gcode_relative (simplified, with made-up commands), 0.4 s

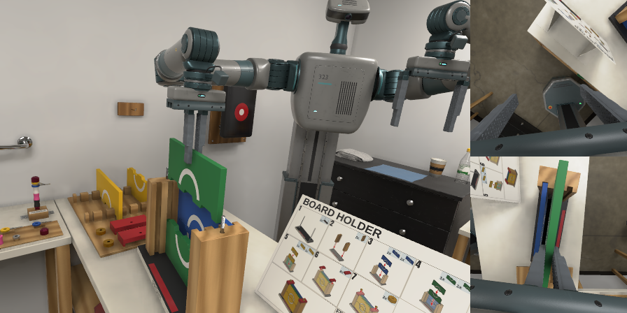R 620 -446 366, 0 0 -100, 58 -82 0, 14. L 504 134 495, 0 0 -100, 0 -100 0, 128. Base. Camera 1304 -318 551, -97 -4 -24, -6 99 10

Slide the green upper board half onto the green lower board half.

T1 G91 G1 X0.9 Y-0.6 Z-8.8 A0.1 B0.1 C-0.5 S0.0
